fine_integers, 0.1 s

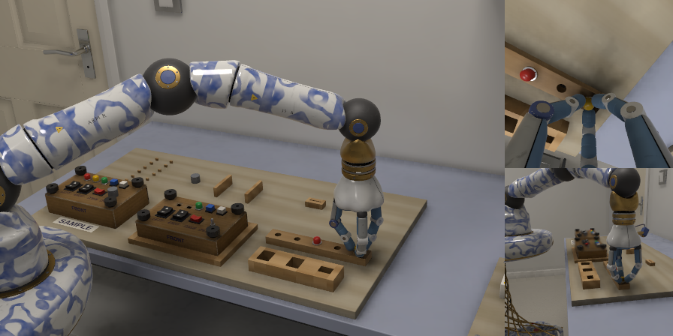R 448 -486 50, 0 0 -100, 0 -100 0, 11, tips 0 -14 147, 11 6 148, -12 7 147. Base. Camera -598 -894 766, 77 46 -44, 48 -87 -7
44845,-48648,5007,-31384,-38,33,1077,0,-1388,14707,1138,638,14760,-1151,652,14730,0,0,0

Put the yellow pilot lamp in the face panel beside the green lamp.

44836,-48647,4960,-31381,-37,35,0,0,-388,14207,38,38,13960,249,-148,13931,-3,-3,-1
